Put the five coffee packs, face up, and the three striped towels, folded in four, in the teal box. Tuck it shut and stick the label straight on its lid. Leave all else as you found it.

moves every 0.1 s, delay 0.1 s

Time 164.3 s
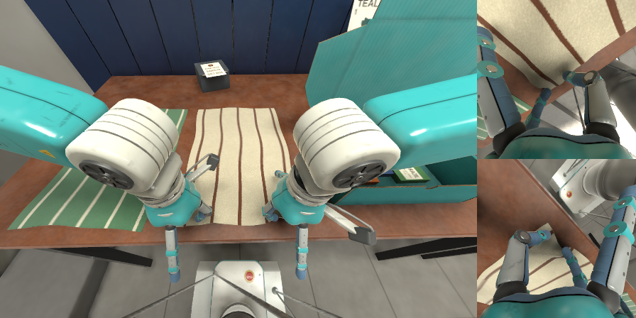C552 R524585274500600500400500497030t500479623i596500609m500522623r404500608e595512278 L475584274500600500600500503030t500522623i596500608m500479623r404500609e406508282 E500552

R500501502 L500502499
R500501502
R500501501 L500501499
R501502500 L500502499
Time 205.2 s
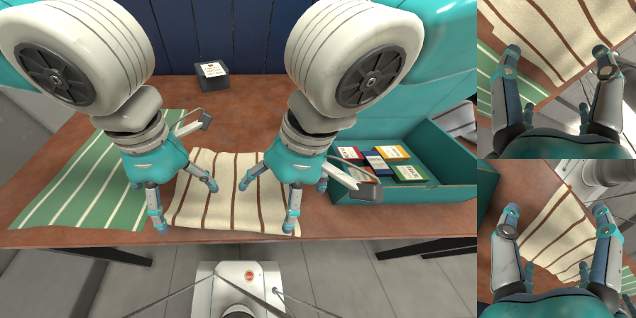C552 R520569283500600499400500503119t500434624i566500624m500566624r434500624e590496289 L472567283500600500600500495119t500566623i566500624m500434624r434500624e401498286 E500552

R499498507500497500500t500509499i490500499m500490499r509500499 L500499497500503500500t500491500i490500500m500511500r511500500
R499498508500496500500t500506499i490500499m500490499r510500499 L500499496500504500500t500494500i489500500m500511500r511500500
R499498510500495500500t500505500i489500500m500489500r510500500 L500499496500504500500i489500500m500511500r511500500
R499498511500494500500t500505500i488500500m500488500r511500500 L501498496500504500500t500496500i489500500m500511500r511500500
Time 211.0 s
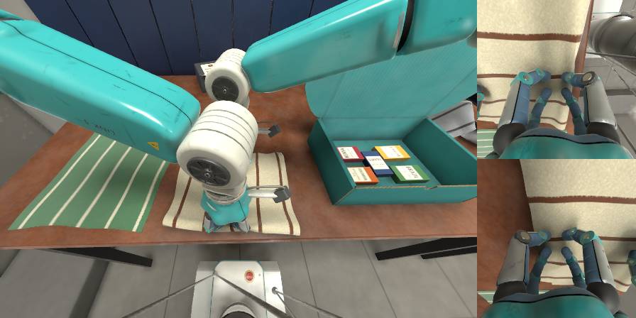C552 R497587311500600500426500432028t500480623i521500623m500521623r479500623e559500289 L496586276499600500568500427027t500520623i521500623m500479623r480500623e430506288 E500552

R500502500 L500500499
R500502500 L500501499t500502501
R500502499 L500501499
L500501500
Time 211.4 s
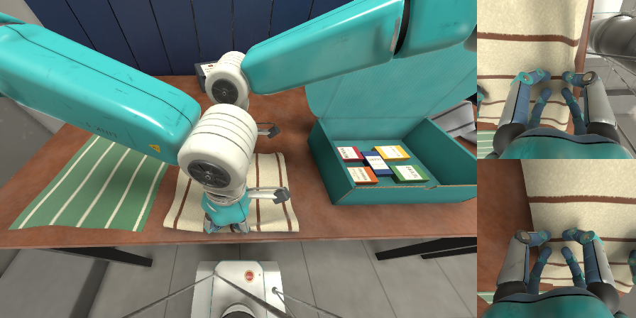C552 R497588311500600500426500432027t500480623i521500623m500520623r480500623e558501289 L496586276499600500568500427028t500521623i521500623m500479623r480500623e430506288 E500552

hold
Rt500499501
Rr499500501
Rt500501501i499500501m500499501r500500501 Lt500499500i498500500m500501500r501500500
Rt500505500i496500500m500496500r504500500 Lt500495500i495500500m500504500r505500500
Rt500505500i495500500m500495500 Lt500495500
Rt500506500i494500500m500494500r505500500 L499501499t500495500i495500500m500504500r505500500
Rt500505500i494500500m500494500r504500500 L499502499500501500500t500494500i494500500m500504500r505500500
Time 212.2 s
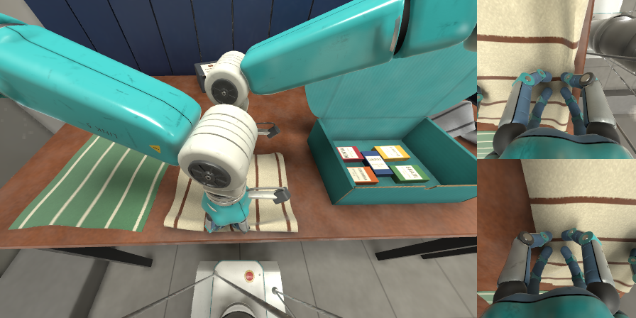C552 R497587311500600500426500432021t500484623i519500623m500518623r482500623e558501289 L496586276500600500568500427021t500517623i518500624m500482623r483500623e430506288 E500552

R501502500t500506500i494500500m500494500r505500500 Lt500494500i498500500m500504501r505500500
R501502500t500507499i497500499m500493499r506500500 Lt500494499i499500499m500505500r506500499
Rt500507499i498500499m500492499r506500500 Lt500494499m500505500r507500499
R501502501t500506500m500494499r506500500 L499501499t500494499m500506499r507500499
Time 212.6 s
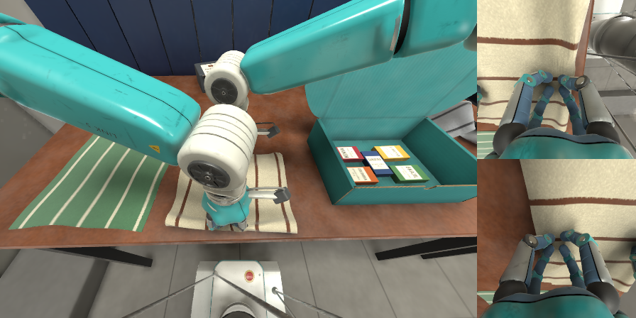C552 R497587311500600500426500432011t500490624i516500624m500514624r487500624e558501289 L496586276500600500567500426012t500511624i517500623m500486624r486500624e430506288 E500552

R502501501t500505500m500498499r506500500 Lt500494499m500506499r501500499
Rt500505500r507500499 Lt500495500m500506500r500500499
R502502500t500506499r507500499 L500502500t500495500m500505500
R502502499t500506499r508500501 Lt500495500m500505500
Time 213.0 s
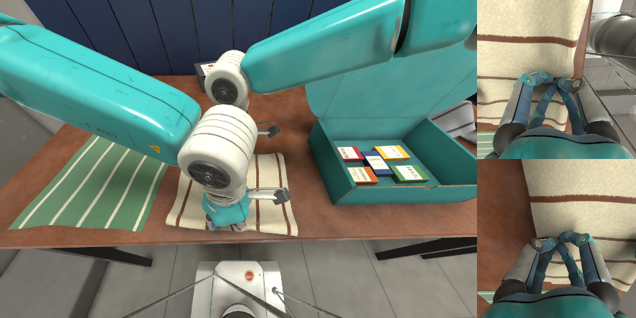C552 R497587311500600500426500432002t500496624i515500624m500511623r492500624e558500289 L496586276500600500567500426001t500506624i516500623m500492624r488500623e430506288 E500552

R502502499500500500500t500505499r508500501 L499502500t500495497i494500498m500508496r507500497
Ri498500499m500498499r510500499 L499502500t500489493i484500493m500517490r517500492
R502504499t500510494i489500495m500489495r515500490 Lt500485489i477500488m500523484r524500486
R501504499t500517489i481500490m500481489r524500483 Lm500522484
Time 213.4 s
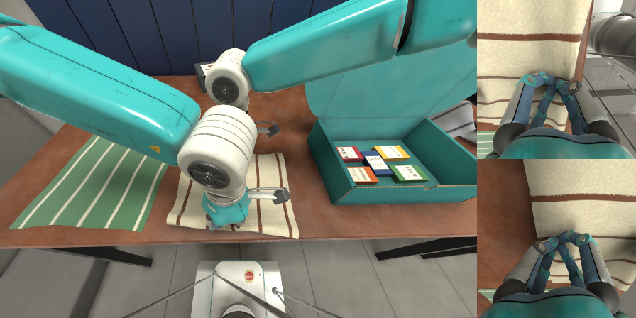C552 R497587312500600500426500432002t500495626i514500623m500510623r494500628e559500289 L496586276500600500567500426000t500502623i509500620m500495623r493500622e430506288 E500552

R501503499t500521486i478500487m500478486r529500478
R502502499i483500489m500481487 Li485500490
Rt500519487
hold
L500502500
hold
Lr520500486
L500501499
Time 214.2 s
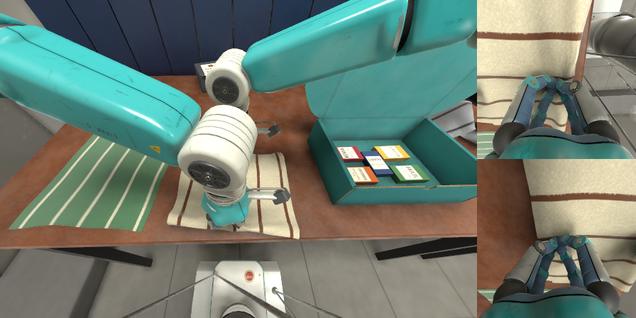C552 R497587312500600500426500432000t500497624i508500620m500506621r494500626e559500289 L496586276500600500567500426000t500503623i508500620m500495623r493500622e430506288 E500552

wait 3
L500502500
hold
hold
R501503499 L500501500
hold
hold
R502501498 L499499499
R502498498 L499497499
R501495499 L500495500t500484489
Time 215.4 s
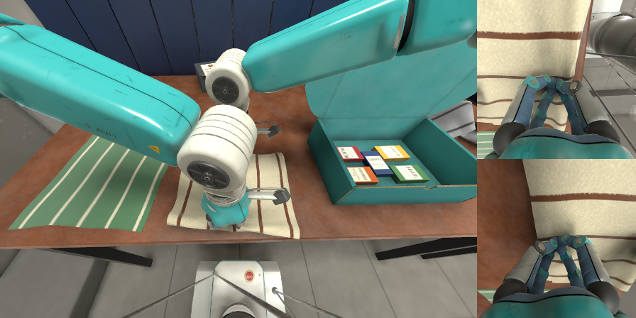C552 R497586311500600500426500432000t500497624i508500620m500506621r494500626e559500289 L496586275500600500567500426000t500503623i508500620m500495623r493500622e429506288 E500552

R500492499 L500492500
R500490499 L500489499
R500489499 L500488500500499500500
R500489499 L500490500
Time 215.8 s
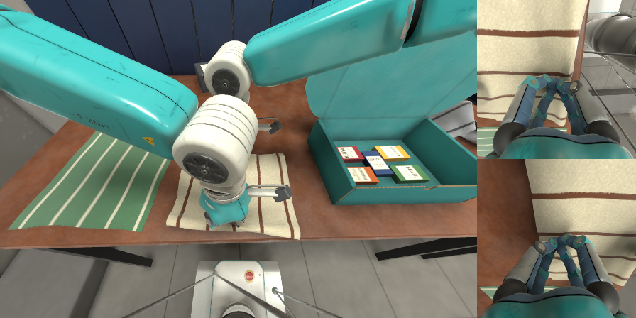C552 R497583311500600500426500432000t500497624i508500620m500506621r494500626e560498290 L496582276500600500568500426000t500503623i508500620m500495623r493500622e429504289 E500552

R500491500t500513490i488500492m500485490r523500482 L500492499
R500493499t500506495i497500499m500495497r513500491 L500493499
R500495499t500503496i502500500m500499499r508500494 L500494499
R500496500t500503497r508500495 Lt500490494i493500496m500515491r512500493
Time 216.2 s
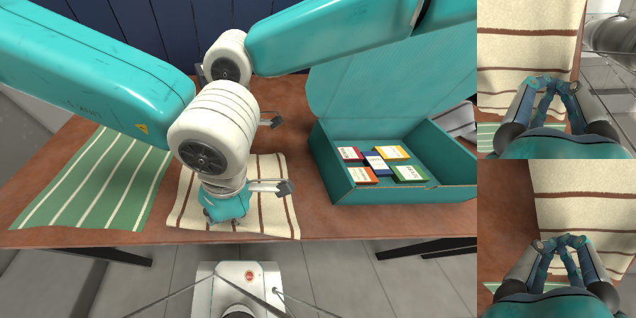C552 R497580311500600500426500432000t500496623i509500621m500506621r492500626e561497291 L496580275500600500568500427000t500503623i508500620m500495623r493500622e429502290 E500552

Lt500497498i503500501m500504497r502500499
R500499499i499500500
Rr508500495 Lt500497498
R500499499t500503498m500499500 Lt500497498m500504497r503500498
R500498499500503500500t500496499i504500501m500505501r500500498 L500498499501498500500t500504500i505500501m500497500r497500500
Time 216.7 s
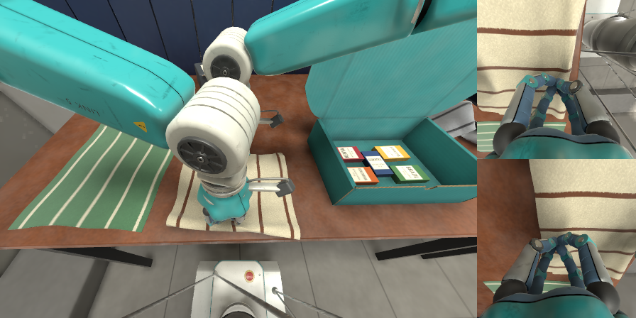C552 R497580311500600500426500432000t500495623i510500621m500506621r492500625e561497291 L496579275500600500568500427000t500504623i511500621m500493623r491500623e429502290 E500552

R500498500500507500500t500482500i514500502m500517502r485500500 L500498499501496500500t500514500i514500502m500484501r485500501
R500497500500510500500t500475500i520500502m500524502r475500499 L500497498500494500500t500526501i519500502m500475501r478500501
R500497500500512500500t500478500i518500502m500521502 L500497498500492500500t500519499i516500501m500477500r480500500
R501496500500515500500t500487499 L500496498500491500500t500515499m500486500r488500500
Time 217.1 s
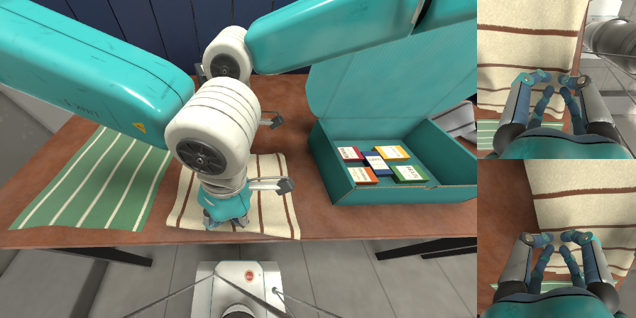C552 R497579312500600500419500441034t500476623i524500623m500523623r477500624e561497291 L496579275500600500573500432032t500522624i525500623m500477624r476500623e428503289 E500552

R501496501500517500500t500495500i505500500m500506500 L500496497500490500500
R500496501500517500500r498500500 L500496497500489500500
R500496500500517500500 L500496497500490500500
R500496500500518500500 L500495498500490500500r501500500
